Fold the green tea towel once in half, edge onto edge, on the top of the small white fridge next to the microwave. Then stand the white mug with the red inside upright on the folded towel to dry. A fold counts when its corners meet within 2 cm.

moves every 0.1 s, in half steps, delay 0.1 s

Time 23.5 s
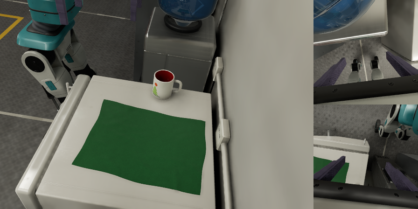C544 R438613467500600500512500599128e375566432 L491640535500600500487500401128e473565608

hold
R500504500 L500504500
R500516500e500516500 L500516500e500516500
R500530500e499532502 L500532500e500532500
R500542500e500542500 L500544500e500542500
R500552500e501548496 L500550500e502546501
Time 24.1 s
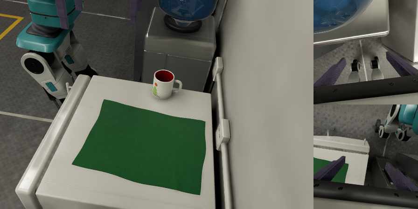C544 R438620467500600500512500599128e375573432 L491646535500600500487500401128e473571608

R500550500e501548496 L500550500e502544501
R500542500e500542500 L500542500e500540500
R500540500e500540500 L500538500e500540500
R500538500e500538500 L500536500e500540500
R500536500e500538500 L500538500e500538500
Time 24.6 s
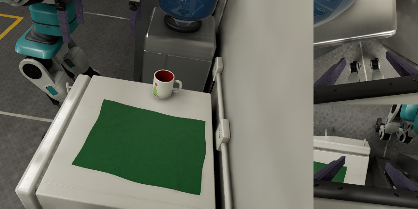C544 R438632467500600500512500599128e375585432 L491659535500600500487500401128e474583608

R500536500e500538500 L500538500e500538500
R500538500e500538500 L500536500e500538500
R500532500e499532504 L500530500e498534499
R500518500e498520506 L500518500e496524501
hold
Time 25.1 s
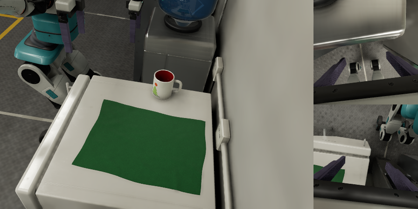C544 R438641467500600500512500599128e375594432 L491667535500600500488500401128e473592608

L500500500
R500500500
hold
hold
R506504493501506496497
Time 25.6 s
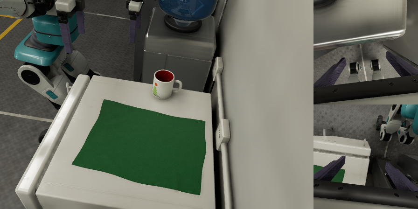C544 R438641467500600500512500599128e374594433 L491667535500600500487500401128e473592608

R518508482502514492500
R532512468502528486500e485518496
R545518452504542478500e474526497
R555520437504552472500e471538494
R564524427505558468460e469530499
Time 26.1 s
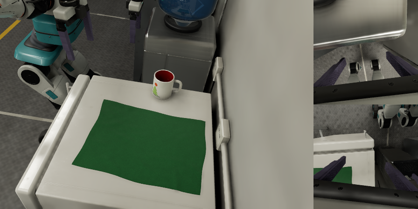C544 R448645457517599501542492590125e370601431 L491667535500600500487500401128e473592608

R569524424505562468500
R567522424505562466466
R566522421505562466500
R567522419505564466485
R566522421505564466500
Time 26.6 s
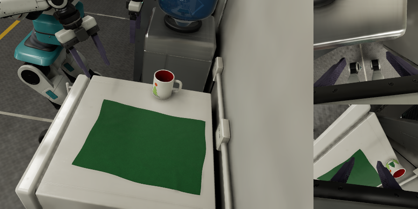C544 R467651435544589489580467551055e364603432 L491667535500600500487500401128e473592608

R566520421505562466486
R568516428505562466500
R571516435505564466489
R574514444507562467500
R579510456513560468500
